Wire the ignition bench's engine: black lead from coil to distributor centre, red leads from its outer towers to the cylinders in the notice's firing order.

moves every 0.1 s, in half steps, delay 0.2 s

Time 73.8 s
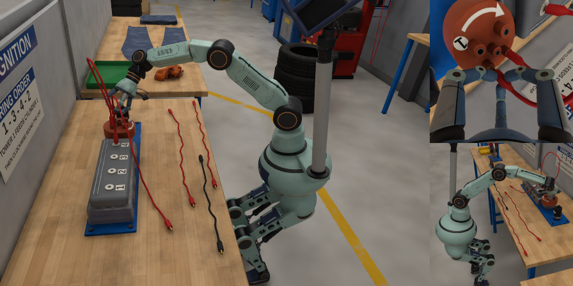C533 R402667560458571444450430449017t500483631i514507632m485508631e511605576

hold
hold
hold
hold
hold
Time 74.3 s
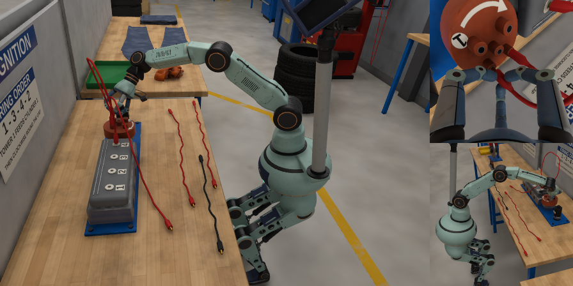C533 R401668560458571444450430449017t500483631i513507632m485507631e509608576

R501502498
R503506500
R503510500
R501514498
R501518498i488499493m512496492
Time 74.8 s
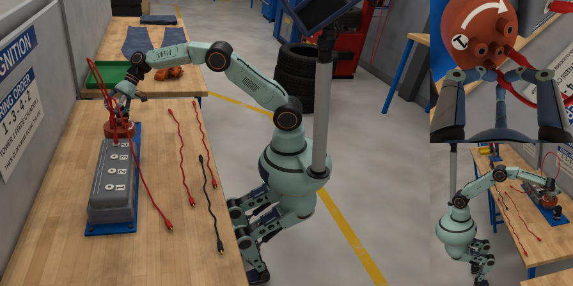C533 R401669560458571444450430449017t500484631i513507631m485508631e510607576

R500520500
R500518500
Rt500503497i491494495m510494495
hold
hold
